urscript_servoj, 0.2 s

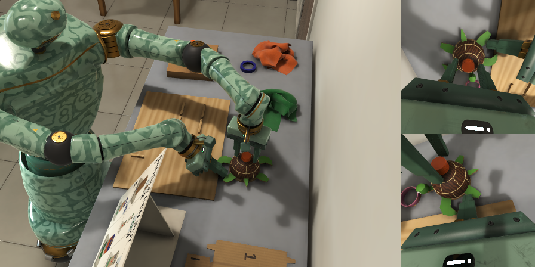R joints 105 -20 -93 48 -136 56 -152, 677 236 20, 57 44 -70, 61 -79 0, 0. L joints 114 28 -83 47 129 -124 -6, 706 300 73, 0 1 -100, -93 -38 0, 46. Torso joints 137. Base. Camera 1206 -338 1047, -50 45 -74, 68 74 0
servoj([1.8335, -0.3409, -1.6307, 0.8399, -2.3703, 0.9805, -2.6599]) # right
rq_move(255) # right
servoj([1.9882, 0.4911, -1.4512, 0.8247, 2.2552, -2.1583, -0.1027]) # left
rq_move(148) # left
set_torso([0.137])
set_base([0.000, 0.000, 0.0000])

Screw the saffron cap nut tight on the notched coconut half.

servoj([2.0170, 0.4945, -1.5241, 0.8204, 2.2923, -2.1104, 0.3626]) # left
set_base([0.000, 0.000, -0.0002])
